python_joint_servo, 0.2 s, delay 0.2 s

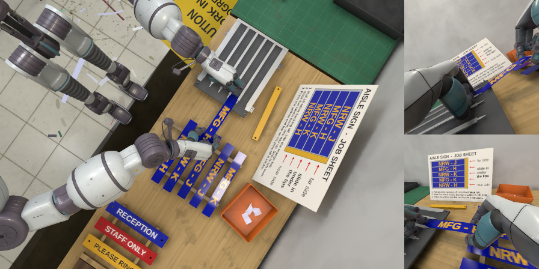R joints 58 38 -75 106 28 -45 89, 649 55 71, 0 59 -81, 100 1 1, 15, tips 21 33 153, 23 83 155, 9 55 93. L joints 2 21 -8 116 -7 -33 30, 641 246 60, 62 -2 -78, -78 -2 -62, 0, tips 30 -55 100, 25 -65 155, 8 -54 93. Torso joints 563. Base. Camera 670 -19 1041, -4 6 -100, 83 55 0
right.servo_j([1.014, 0.657, -1.316, 1.845, 0.494, -0.778, 1.558])
right.gripper.move(0.015)
right.move_thumb(0.021, 0.033, 0.153)
right.move_index(0.023, 0.083, 0.155)
right.move_middle(0.009, 0.055, 0.093)
left.servo_j([0.029, 0.371, -0.131, 2.022, -0.126, -0.583, 0.519])
left.gripper.move(0.000)
left.move_thumb(0.030, -0.055, 0.100)
left.move_index(0.025, -0.065, 0.155)
left.move_middle(0.008, -0.054, 0.093)
torso.move(0.563)
base.move(0.000, 0.000, 0.000)

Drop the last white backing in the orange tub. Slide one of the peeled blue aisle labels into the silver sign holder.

right.servo_j([1.018, 0.631, -1.312, 1.836, 0.483, -0.796, 1.564])
left.servo_j([0.037, 0.444, -0.120, 2.016, -0.085, -0.597, 0.546])
left.move_index(0.027, -0.053, 0.151)
torso.move(0.562)
